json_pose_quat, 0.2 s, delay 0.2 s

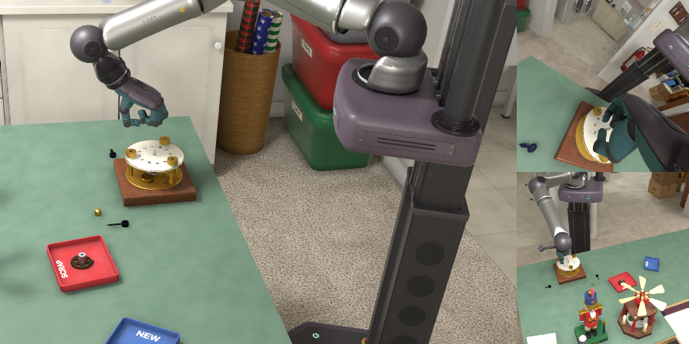R 559 -38 123, -1 1 -100, -96 -27 1, 5, tips 17 32 104, 19 59 105, 6 44 73, -10 40 65, -22 39 59. Base. Camera 260 1416 977, 2 -84 -54, -99 -9 11
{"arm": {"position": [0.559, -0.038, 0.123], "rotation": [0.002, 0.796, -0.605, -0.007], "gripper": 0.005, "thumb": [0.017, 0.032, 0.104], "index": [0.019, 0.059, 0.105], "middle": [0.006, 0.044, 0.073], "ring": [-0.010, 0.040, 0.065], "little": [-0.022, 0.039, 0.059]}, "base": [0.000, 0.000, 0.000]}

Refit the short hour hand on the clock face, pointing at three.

{"arm": {"position": [0.585, -0.057, 0.116], "rotation": [0.012, 0.972, -0.234, 0.000], "gripper": 0.012, "thumb": [0.017, 0.028, 0.107], "index": [0.018, 0.066, 0.108], "middle": [0.006, 0.044, 0.074], "ring": [-0.010, 0.040, 0.067], "little": [-0.022, 0.039, 0.060]}}
